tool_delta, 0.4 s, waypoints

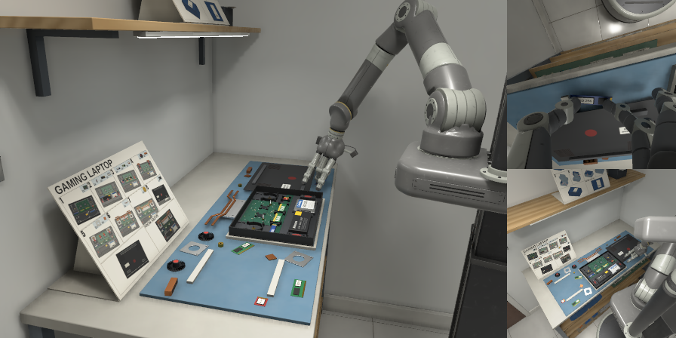R 287 543 1537, -19 98 11, -52 0 -86, 38, tips 0 -31 176, 30 108 169, 0 31 178, -30 107 171. Base. Camera 593, 1 32 95, 100 -2 0

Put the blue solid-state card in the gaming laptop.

R499500496500500500485t500505499i500490506m500491498r500497501 B500500500
